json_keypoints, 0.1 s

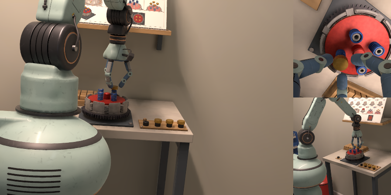R 394 -176 127, -1 1 -100, -3 100 1, 33, tips 0 -25 146, 21 12 146, -21 12 146. Base. Camera -1035 -135 431, 97 -11 -24, -9 -99 9
{"arm": {"points": [394.4, -177.1, 246.6, 394.6, -202.6, 126.4, 392.9, -149.7, 126.8], "thumb": [0.0, -24.9, 145.9], "index": [21.2, 12.2, 145.9], "middle": [-20.9, 12.1, 146.0]}, "base": [0.0, 0.0, 0.000]}

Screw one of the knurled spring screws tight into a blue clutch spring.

{"arm": {"points": [393.8, -176.5, 240.3, 407.7, -198.7, 120.3, 380.0, -154.0, 120.4], "thumb": [0.0, -24.4, 145.8], "index": [20.3, 11.8, 145.8], "middle": [-18.8, 10.5, 145.9]}, "base": [-0.1, -0.1, 0.000]}
